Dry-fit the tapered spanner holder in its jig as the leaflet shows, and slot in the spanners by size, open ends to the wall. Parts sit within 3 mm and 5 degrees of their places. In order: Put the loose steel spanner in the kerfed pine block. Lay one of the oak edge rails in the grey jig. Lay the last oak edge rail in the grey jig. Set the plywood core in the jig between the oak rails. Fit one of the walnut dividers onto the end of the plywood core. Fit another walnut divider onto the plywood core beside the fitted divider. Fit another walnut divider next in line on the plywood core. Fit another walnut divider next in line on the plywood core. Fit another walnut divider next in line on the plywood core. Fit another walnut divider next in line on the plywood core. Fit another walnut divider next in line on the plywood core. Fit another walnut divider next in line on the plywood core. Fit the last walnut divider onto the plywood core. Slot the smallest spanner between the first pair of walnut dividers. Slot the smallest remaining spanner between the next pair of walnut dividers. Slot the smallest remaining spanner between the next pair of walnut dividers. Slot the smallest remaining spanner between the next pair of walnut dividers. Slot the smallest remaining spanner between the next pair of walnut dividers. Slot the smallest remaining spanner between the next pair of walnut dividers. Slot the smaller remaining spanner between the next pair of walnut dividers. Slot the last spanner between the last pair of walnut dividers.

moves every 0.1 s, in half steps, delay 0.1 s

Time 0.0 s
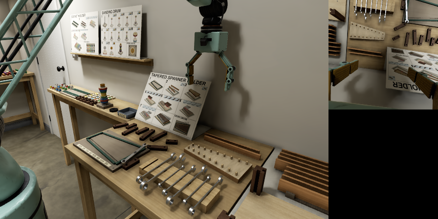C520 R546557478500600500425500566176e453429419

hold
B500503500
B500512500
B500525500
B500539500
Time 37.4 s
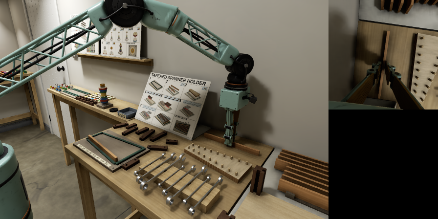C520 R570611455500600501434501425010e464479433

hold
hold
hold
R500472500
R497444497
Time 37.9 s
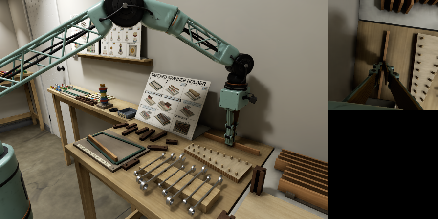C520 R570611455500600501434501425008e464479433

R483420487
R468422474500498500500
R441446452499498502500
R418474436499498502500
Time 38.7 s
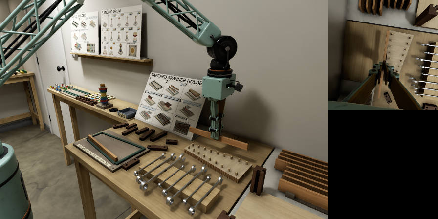C520 R546595437503600501436503424008e445451423

R389498467498496506500
R383500482
R381498502496496505500
R382498515
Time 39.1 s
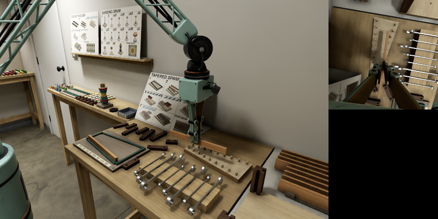C520 R523595431503600501437503422008e432437418

R386498531498496506500
R390500538
R390500544500496506500
R390500546
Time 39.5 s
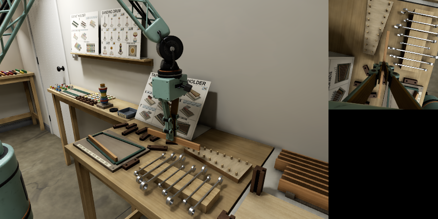C520 R500595437503600500439502421008e418426422

R391500549501496504500
R391500549
R392500547501496504500
R392500547
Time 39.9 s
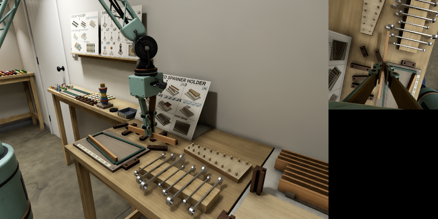C520 R477595446503600500441501420008e405419427

R391502549503496505500
R391508549503496505500
R397522544
R408536539
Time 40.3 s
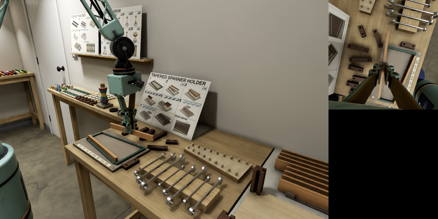C520 R455596456503600500443502418008e393413431

R441542527503498505500
R473540515
R493528504
R499516502
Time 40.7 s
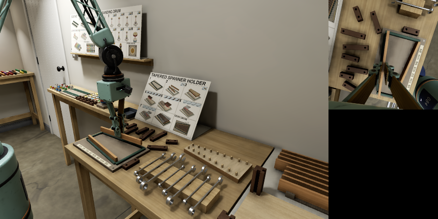C520 R444604460501600500443501418008e392414437

hold
hold
hold
R501502502
R501506502
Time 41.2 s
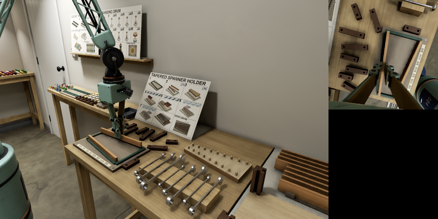C520 R444605460501600501443501418008e395415437

R501510502
R502512501
R500514500
R500512500
